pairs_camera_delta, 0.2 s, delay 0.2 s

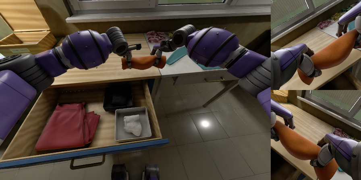R 115 -183 574, -21 61 76, -29 -78 55, 29, tips 15 20 124, 21 64 125, 4 65 125, -13 59 122. L -32 -163 561, 14 57 81, 3 82 -58, 29, tips 15 -20 125, 21 -66 126, 4 -64 125, -13 -60 122. Base. Head 0 53. Camera 1215, 0 -61 -80

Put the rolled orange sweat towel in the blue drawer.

R: position x=-29 y=+40 z=-40 rotation rx=+0.8 ry=+0.6 rz=+4.5 grip=-4 thumb thumb_x=+0 thumb_y=+2 thumb_z=-1 index index_x=+0 index_y=-1 index_z=-1 middle middle_x=+0 middle_y=-1 middle_z=+0 ring ring_x=+0 ring_y=-1 ring_z=-1 | L: position x=-31 y=+28 z=-30 rotation rx=+1.2 ry=+0.9 rz=+3.6 grip=-5 thumb thumb_x=+0 thumb_y=-3 thumb_z=+0 index index_x=+0 index_y=+2 index_z=+0 middle middle_x=+0 middle_y=+1 middle_z=+0 ring ring_x=+0 ring_y=+2 ring_z=+0 | base forward=+0 left=+0 turn_left=+0.0
